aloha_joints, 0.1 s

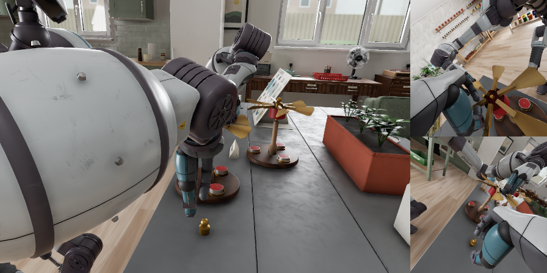R joints 124 64 -84 124 109 -62 -30, 577 -145 116, -1 -1 -100, 7 100 -1, 38, tips 21 28 153, 34 86 154, 9 87 154. L joints 97 37 -39 110 108 -95 -45, 620 71 197, 5 -13 -99, 39 91 -10, 3, tips 24 -41 132, 28 -75 135, 9 -55 83. Torso joints 286. Base. Camera 645 -588 406, -11 93 -34, 99 13 3
[1.696, 0.648, -0.675, 1.926, 1.877, -1.655, -0.782, 0.03, 0.024, -0.041, 0.132, 0.028, -0.075, 0.135, 0.009, -0.055, 0.083, 2.162, 1.110, -1.466, 2.159, 1.908, -1.075, -0.518, 0.32, 0.021, 0.028, 0.153, 0.034, 0.086, 0.154, 0.009, 0.087, 0.154, 0.286, 0.000, 0.000, 0.000]

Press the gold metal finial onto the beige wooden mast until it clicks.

[1.719, 0.661, -0.662, 1.925, 1.888, -1.658, -0.739, 0.02, 0.024, -0.042, 0.133, 0.027, -0.075, 0.135, 0.009, -0.055, 0.089, 2.104, 1.011, -1.498, 2.099, 1.892, -1.047, -0.637, 0.32, 0.022, 0.029, 0.153, 0.034, 0.086, 0.154, 0.009, 0.087, 0.155, 0.287, 0.000, 0.000, 0.000]
